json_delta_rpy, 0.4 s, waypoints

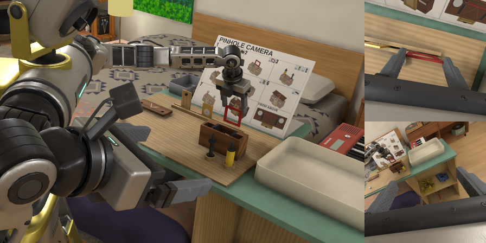R 291 -366 410, 68 66 -33, 65 -74 -15, 110. L 544 510 104, 22 27 -94, 77 -64 0, 69. Base. Camera 271 -811 684, 6 89 -44, 100 -3 9

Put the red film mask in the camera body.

{"right": {"position": {"x": -0.2, "y": -0.2, "z": -0.1}}, "left": {"position": {"x": -28.0, "y": -75.0, "z": 57.4}, "rotation": {"roll": 0.1, "pitch": 0.4, "yaw": -0.4}, "grip": 0.54}}
